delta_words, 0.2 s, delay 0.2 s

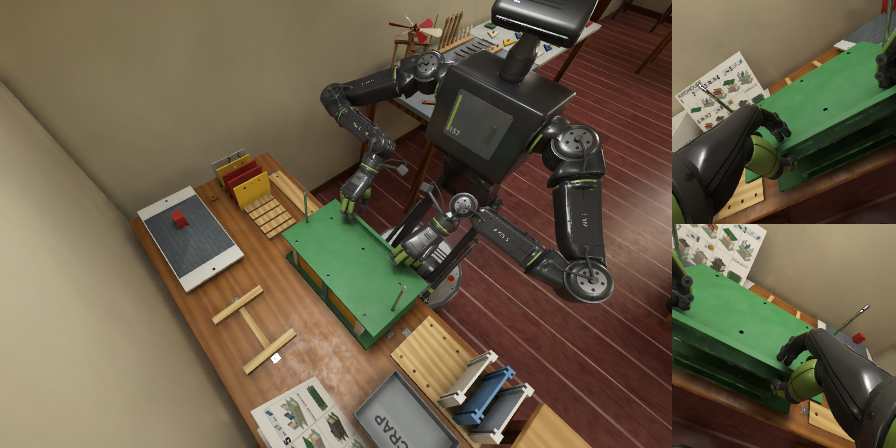R 92 764 576, 2 97 -22, -76 -13 -64, 30, tips 15 25 124, 24 69 125, 6 70 126, -10 40 66, -21 39 59. L 217 762 428, -22 98 5, 75 13 65, 31, tips 15 -24 124, 24 -69 125, 6 -70 126, -10 -40 66, -22 -39 60. Base. Camera 939, 3 82 57, 100 -4 0

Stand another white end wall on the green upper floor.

R left 11 up 22 away 11 tipaway 1 ccw 4 tipright 2 close 1t500500500i500500500m500500500r500500500l499500499 L right 2 up 34 near 7 tipaway 1 cw 7 tipright 1 open 1t500500500i500500501m499500500r500500499l500500500 B500500500
